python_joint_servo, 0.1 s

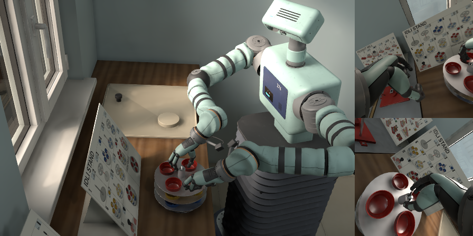R joints 90 4 -65 75 77 -116 119, 504 151 155, -1 -5 -100, 100 2 -1, 32, tips 13 17 104, 18 61 105, 3 62 105. L joints 81 100 -76 112 106 -43 51, 515 329 232, 1 -35 -94, -100 1 -2, 26, tips 13 -13 91, 13 -66 92, 6 -37 63. Torso joints 222. Base. Camera 841 1094 1070, -25 -77 -58, -96 28 5
right.servo_j([1.567, 0.065, -1.135, 1.309, 1.340, -2.017, 2.081])
right.gripper.move(0.032)
right.move_thumb(0.013, 0.017, 0.104)
right.move_index(0.018, 0.061, 0.105)
right.move_middle(0.003, 0.062, 0.105)
left.servo_j([1.414, 1.746, -1.322, 1.962, 1.855, -0.752, 0.899])
left.gripper.move(0.026)
left.move_thumb(0.013, -0.013, 0.091)
left.move_index(0.013, -0.066, 0.092)
left.move_middle(0.006, -0.037, 0.063)
torso.move(0.222)
base.move(0.000, 0.000, 0.000)

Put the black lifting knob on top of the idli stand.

right.servo_j([1.552, 0.125, -1.124, 1.385, 1.367, -2.049, 2.097])
right.gripper.move(0.045)
right.move_thumb(0.013, 0.010, 0.104)
right.move_index(0.018, 0.068, 0.105)
right.move_middle(0.003, 0.068, 0.105)
left.servo_j([1.415, 1.745, -1.322, 1.963, 1.853, -0.754, 0.903])
